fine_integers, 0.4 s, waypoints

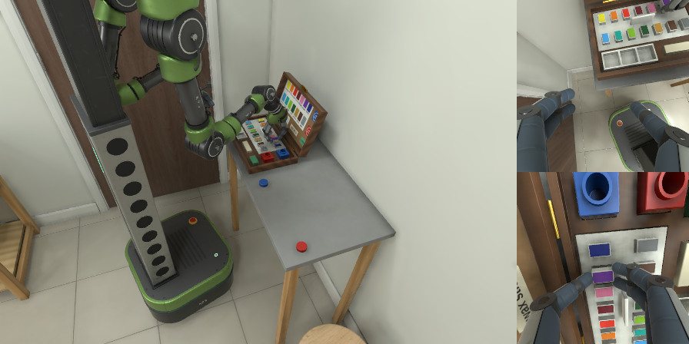R 516 -101 843, -5 1 -100, -97 25 5, 25, tips 0 -21 145, 12 21 146, -12 21 146. L 333 154 912, 48 -14 -87, -47 -88 -12, 78, tips 0 48 145, 12 -47 147, -12 -47 146. Base. Camera -208 -986 1700, 43 59 -68, 82 -57 2
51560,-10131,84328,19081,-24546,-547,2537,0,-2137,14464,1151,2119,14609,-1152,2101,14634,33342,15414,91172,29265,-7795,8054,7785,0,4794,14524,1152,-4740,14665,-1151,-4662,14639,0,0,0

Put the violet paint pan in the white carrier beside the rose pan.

51579,-10117,83909,19095,-24559,-540,1091,0,-1536,14319,1152,1605,14473,-1152,1604,14428,33352,15429,91167,29268,-7798,8056,7858,0,4820,14523,1152,-4721,14662,-1151,-4697,14639,-2,8,1
